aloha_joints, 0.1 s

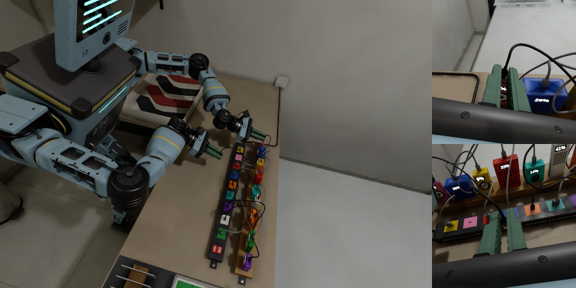R joints 114 13 -101 107 19 -90 -79, 587 7 129, 90 1 -44, 0 -100 0, 9. L joints 116 29 -108 85 9 -59 -94, 752 183 121, 94 9 -31, 1 -97 -26, 9. Torso joints 381. Base. Camera 642 -520 767, -10 67 -73, 97 24 9
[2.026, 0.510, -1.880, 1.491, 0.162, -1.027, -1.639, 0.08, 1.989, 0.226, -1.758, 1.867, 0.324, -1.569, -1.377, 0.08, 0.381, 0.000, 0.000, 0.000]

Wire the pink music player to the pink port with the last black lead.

[2.026, 0.490, -1.888, 1.485, 0.165, -1.044, -1.652, 0.00, 1.989, 0.226, -1.758, 1.866, 0.324, -1.568, -1.377, 0.00, 0.381, 0.000, 0.000, 0.000]
